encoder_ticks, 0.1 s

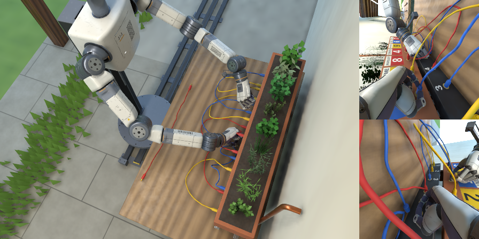R joints 43 23 -40 50 86 -40 -116, 730 -198 33, 69 -3 -73, 4 100 -1, 0, tips 20 40 104, 20 50 106, 6 45 62, -10 43 56, -22 42 51. L joints 53 6 -48 53 66 -40 -92, 746 -23 131, 71 -6 -70, 9 100 0, 2, tips 19 -34 107, 19 -58 108, 6 -45 62, -11 -43 56, -22 -42 51. Torso joints 780. Base. Camera 745 -737 1422, -23 37 -90, 94 32 -10
2532,2310,1596,2615,3028,1597,725,0,20,40,104,20,50,106,6,45,62,-10,43,56,-22,42,51,2650,2121,1497,2645,2804,1598,1001,2,19,-34,107,19,-58,108,6,-45,62,-11,-43,56,-22,-42,51,780,0,0,2048

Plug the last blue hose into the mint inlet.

2548,2299,1601,2582,3040,1583,711,0,23,64,87,26,27,87,6,45,62,-11,42,56,-22,42,50,2657,2112,1501,2621,2816,1601,981,0,21,-62,87,25,-31,86,6,-45,63,-11,-43,56,-21,-41,51,780,0,0,2048
